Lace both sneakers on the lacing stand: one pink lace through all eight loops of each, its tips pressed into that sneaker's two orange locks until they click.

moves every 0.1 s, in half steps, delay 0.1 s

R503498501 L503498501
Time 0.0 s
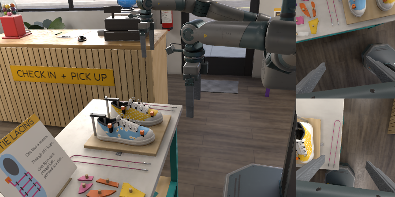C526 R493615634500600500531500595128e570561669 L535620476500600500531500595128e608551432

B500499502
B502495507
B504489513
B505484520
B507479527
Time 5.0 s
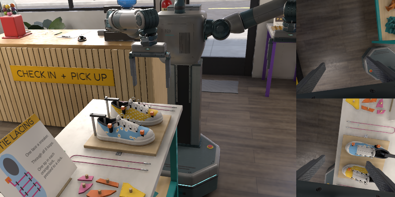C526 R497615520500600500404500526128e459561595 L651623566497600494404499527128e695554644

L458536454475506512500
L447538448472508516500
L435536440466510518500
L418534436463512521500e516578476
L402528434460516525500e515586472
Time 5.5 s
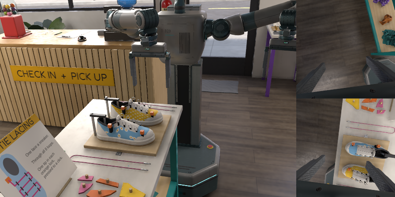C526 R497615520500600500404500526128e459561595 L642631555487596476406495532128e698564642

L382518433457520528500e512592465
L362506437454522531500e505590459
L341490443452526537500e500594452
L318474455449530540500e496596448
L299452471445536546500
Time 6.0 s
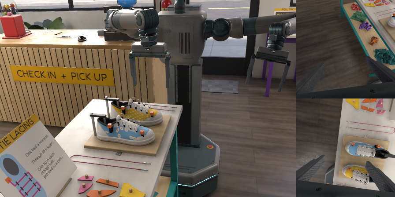C526 R497615520500600500404500526128e459561595 L616634541463580453413488548128e700581635

L282430493444542548500e482596434
L274406518441548552500e473592427
L274382539437552553500e463584420
L293366553429554548500e462574422
L327362557421552540500e460560428
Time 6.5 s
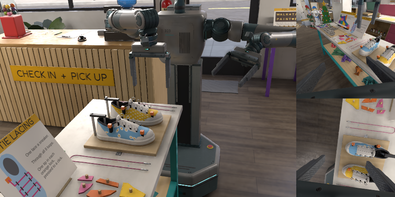C526 R497615520500600500404500526128e458561595 L573618541427541446437488576128e696600622

L369372549414544528500e462552438
L405388538409536520500e466542449
L429402533406528512500
L443414536403524507500
L448426547403522505500
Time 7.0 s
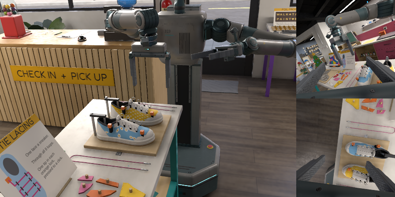C526 R497615520500600500404500526128e459561595 L550595549409498458460531586128e689611609

L444434566401524505500
L439436594399530506500
L431438629398540509500e453518443
L428440669396550510500e447504433
L431458698399560506500e440498425
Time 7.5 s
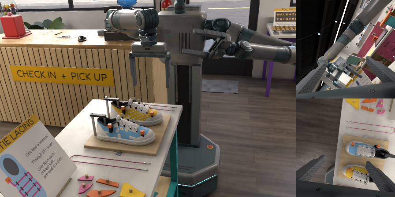C526 R497615520500600500404500526128e459561595 L538581566404473489472580552128e682616601

L443480713402566503500
L460510710405568499500
L475538700405568495500
L491566681407566490500
L504590656408564485500
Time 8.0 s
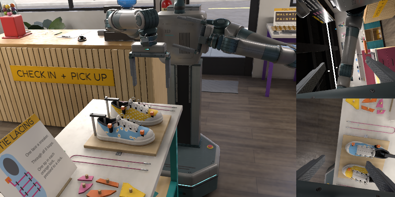C526 R497615520500600500404500526128e459561595 L528580606413485547482598498128e669613586

L517608627411560482500
L525620595412558479500
L532624565413554477500
L538624534414550474500e434424453
L542620507418546473500e439424460
